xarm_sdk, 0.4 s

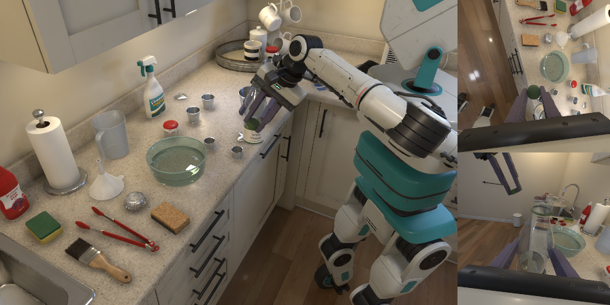R 422 -318 186, 68 64 -36, 68 -73 -2, 74. L 492 -116 286, 33 -30 -89, 56 -70 45, 33. Camera 783 640 807, -22 -76 -61, -96 28 -1
right.set_servo_cartesian([421.8, -318.0, 186.1, -176.9, -68.8, 40.2])
right.set_gripper_position(490)
left.set_servo_cartesian([491.7, -116.2, 286.2, 153.5, -3.7, 40.7])
left.set_gripper_position(221)

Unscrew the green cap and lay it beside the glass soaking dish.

right.set_servo_cartesian([400.3, -348.5, 189.5, -135.3, -67.8, -7.3])
right.set_gripper_position(423)
left.set_servo_cartesian([529.2, -101.7, 244.1, 156.5, -13.4, 25.9])
left.set_gripper_position(0)
